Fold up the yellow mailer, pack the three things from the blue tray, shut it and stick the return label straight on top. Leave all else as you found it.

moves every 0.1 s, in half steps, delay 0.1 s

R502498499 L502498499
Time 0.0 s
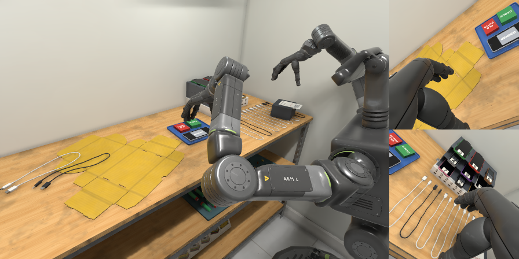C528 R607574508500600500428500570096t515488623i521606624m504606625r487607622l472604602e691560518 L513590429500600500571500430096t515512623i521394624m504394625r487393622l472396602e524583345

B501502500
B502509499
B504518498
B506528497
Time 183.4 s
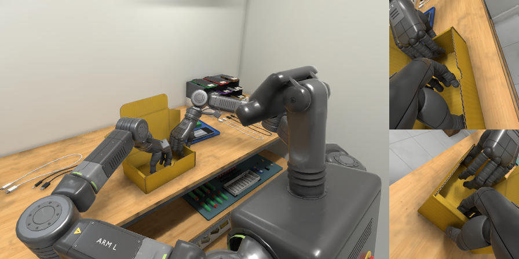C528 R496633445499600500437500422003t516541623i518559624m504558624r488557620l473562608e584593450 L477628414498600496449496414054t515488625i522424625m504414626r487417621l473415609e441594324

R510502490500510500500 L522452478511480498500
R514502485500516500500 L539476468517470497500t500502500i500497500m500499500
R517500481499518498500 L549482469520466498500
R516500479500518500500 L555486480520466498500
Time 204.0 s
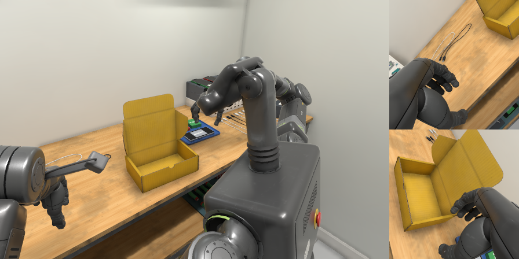C528 R516593440491600501401491511056t515511625i521582625m504583625r487583622l472584609e607581472 L440593332497600507541508409040t515481625i521426625m504425626r487425622l473423609e460592243

R505506541499512498500t500497500i500503500m500503500r500503500l500504500
R506516582499526498500t500491500i500509500m500508500r500508500l501505500
R507528612498534497500t500489500i500511500m500511500r500511500l501507499
R504534611498536497500
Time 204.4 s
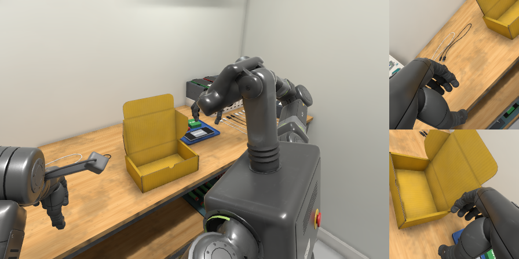C528 R517595447492600501402492518063t515508625i521586625m504586625r487586622l472588609e608584472 L440593331497600507541508409040t515481625i521426625m504425626r487425622l473423609e460592243

R500538608498536497500m500504500l499505498
R496540606499536498500
R493540608501534497500
R491540609501534497500
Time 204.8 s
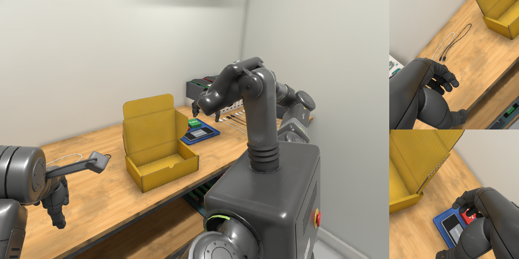C528 R517601465494600500408494538079t515500625i521593625m504594625r487594622l473593608e612589471 L440593332497600507541508409040t515481625i521426625m504425626r487425622l473423609e460592243

R486538607501534497500
R483536607499536498500
R480534606499536498500
R476534606499536498500e463484512
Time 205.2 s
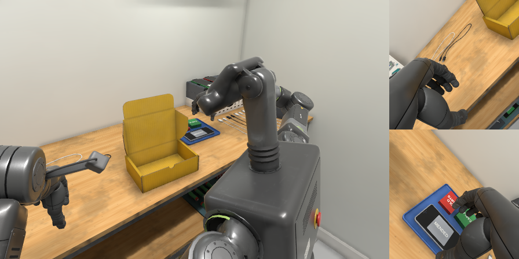C528 R515610489496600501420497560079t515500625i521593625m504594625r487594622l473593608e610590472 L440593332497600507541508409040t515481625i521426625m504425626r487425622l473423609e460592243

R470530605501534497500e452476514
R466526605501534497500e443472517
R461520605501534497500
R458516600499534498500
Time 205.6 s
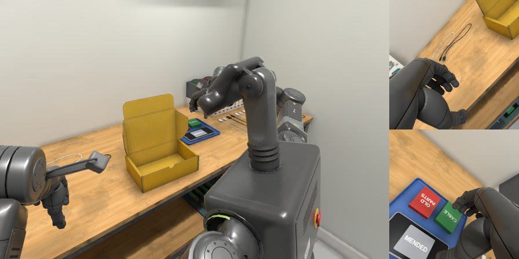C528 R510616509499600500436499577079t515500625i521593625m504594625r487594622l473593608e602587475 L440593332497600507541508409040t515481625i521426625m504425626r487425622l473423609e460592243

R471508565500524500500
R485502527
R497494502503502501500
R501494497
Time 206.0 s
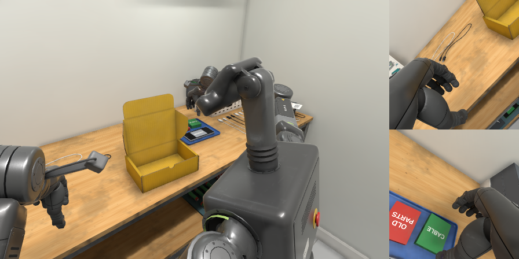C528 R504619523500600499449501586079t515500625i521593625m504594625r487594622l473593608e591584478 L440593332497600507541508409040t515481625i521426625m504425626r487425622l473423609e460592243

hold
R499510498
R499528498
R502546499
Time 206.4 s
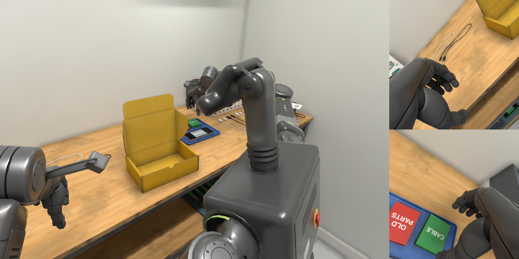C528 R504619523500600500449500586079t515500625i521593625m504594625r487594622l473593608e591584478 L440593332497600507541508409040t515481625i521426625m504425626r487425622l473423609e460592243

R502552499
R502548499
R501538497
R501530497
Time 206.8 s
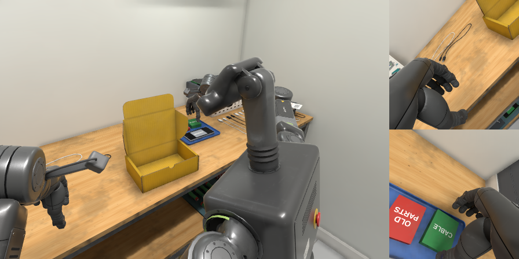C528 R504628523500600500449500586079t515500625i521593625m504594625r487594622l473593608e592587478 L440593332497600507541508409040t515481625i521426625m504425626r487425622l473423609e460592243

R502526499
R502520499
R502510499
hold
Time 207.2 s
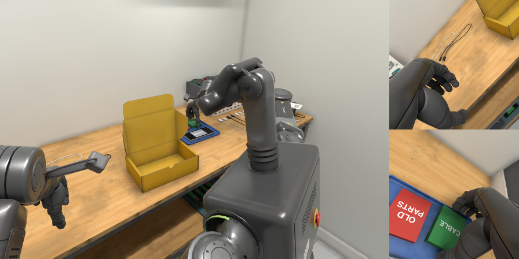C528 R504634523500600500449500586079t515500625i521593625m504594625r487594622l473593608e593588478 L440593332497600507541508409040t515481625i521426625m504425626r487425622l473423609e460592243

R502498499
hold
Rt500502500i500497500m500497500r500498500l500496501
Rt500504500i500495500m500495500r500495500l500494501
Rt500504500i500495500m500495500l500495501
Rt500504500i500495500m500495500r500495500l499499499
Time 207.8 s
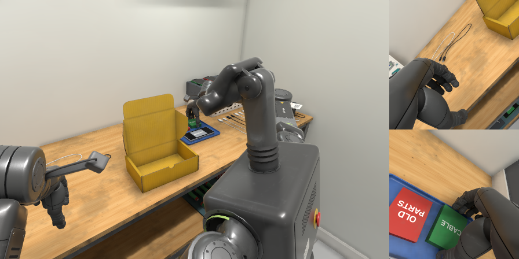C528 R504635523500600500449500586074t515501625i521591625m504591625r487592622l473586610e593589478 L440593332497600507541508409040t515481625i521426625m504425626r487425622l473423609e460592243

Rt500504500i500495500m500495500r500495500l499502499
Rt500504500i500495500m500495500r500495500l499503498
Rt500501500i500499500m500500501r500494500l499502498
Rt500506500i500498500m500501500
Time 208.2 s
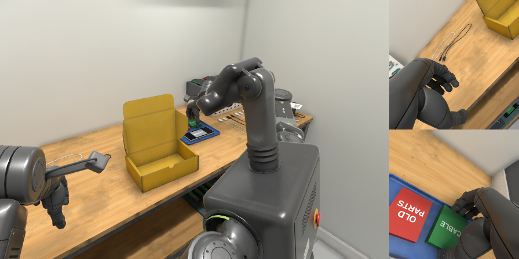C528 R504635523500600500449500586067t515504624i521586625m504587625r487587622l473582611e593589478 L440593332497600507541508409040t515481625i521426625m504425626r487425622l473423609e460592243

Rt500511500i500497500m500499500r500499500
hold
Ri500495500m500497500l500499500
Ri500494500l500498500
